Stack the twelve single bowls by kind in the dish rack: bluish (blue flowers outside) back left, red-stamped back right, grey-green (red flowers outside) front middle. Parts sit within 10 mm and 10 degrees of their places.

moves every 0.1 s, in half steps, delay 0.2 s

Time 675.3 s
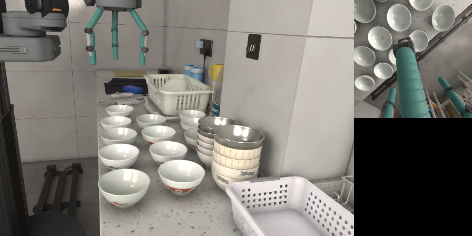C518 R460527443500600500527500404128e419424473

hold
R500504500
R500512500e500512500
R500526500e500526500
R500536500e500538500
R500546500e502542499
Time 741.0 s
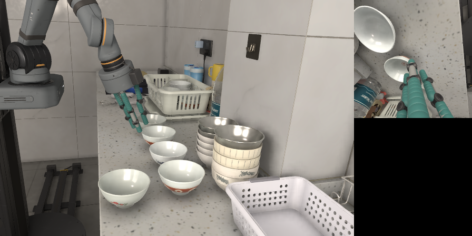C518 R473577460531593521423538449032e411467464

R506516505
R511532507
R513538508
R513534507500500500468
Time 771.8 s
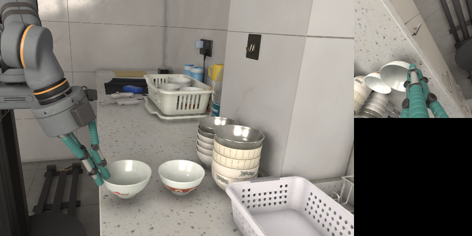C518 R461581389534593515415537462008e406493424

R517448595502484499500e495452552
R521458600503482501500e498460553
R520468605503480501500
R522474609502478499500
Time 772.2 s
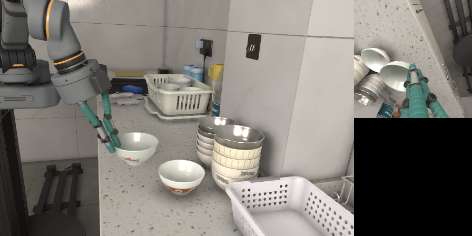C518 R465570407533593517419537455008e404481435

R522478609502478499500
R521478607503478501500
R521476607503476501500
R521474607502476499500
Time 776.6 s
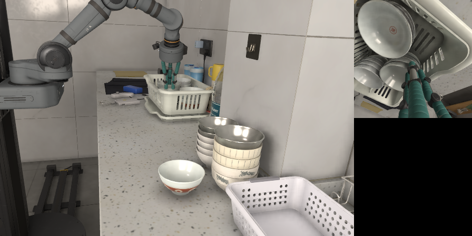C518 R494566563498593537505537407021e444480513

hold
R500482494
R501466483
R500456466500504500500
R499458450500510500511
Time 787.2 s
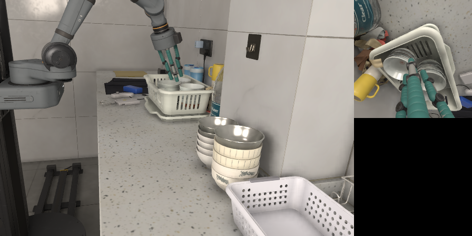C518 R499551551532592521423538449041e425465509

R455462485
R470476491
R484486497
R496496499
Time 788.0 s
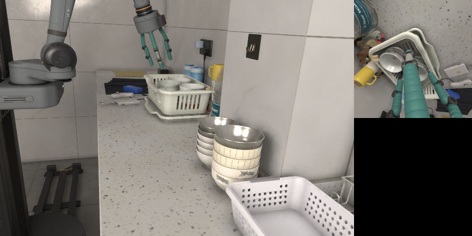C518 R484538546531593521423537448080e410460502

hold
hold
hold
hold
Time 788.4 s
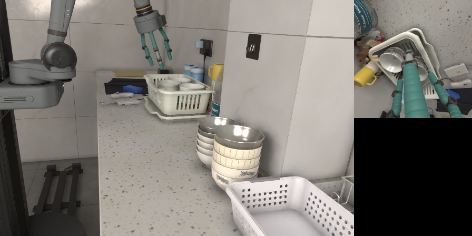C518 R484538546531593521423537448080e410460502

hold
hold
hold
hold
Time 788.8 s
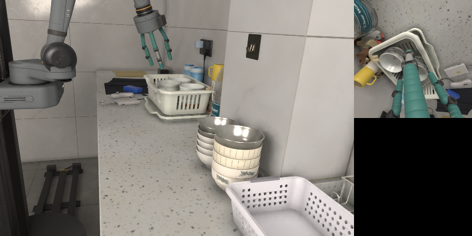C518 R484538546531593521423537448080e410460502

done
